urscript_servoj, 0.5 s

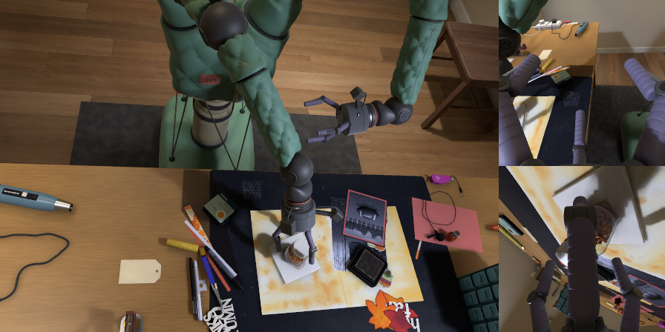R joints -24 78 -3 60 135 -24 -55, 744 179 60, 51 21 -83, -77 -32 -55, 93. L joints 33 25 21 99 56 79 51, 471 190 224, 16 -98 -15, -91 -21 35, 102. Torso joints 170. Camera 1033 -135 1018, -48 18 -86, 6 98 17
servoj([-0.4251, 1.3662, -0.0567, 1.0558, 2.3498, -0.4207, -0.9632]) # right
rq_move(22) # right
servoj([0.5690, 0.4316, 0.3632, 1.7204, 0.9835, 1.3764, 0.8829]) # left
rq_move(0) # left
set_torso([0.170])

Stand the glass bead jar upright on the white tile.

servoj([-0.4289, 1.3409, -0.0514, 1.0806, 2.3419, -0.4202, -0.9516]) # right
rq_move(0) # right
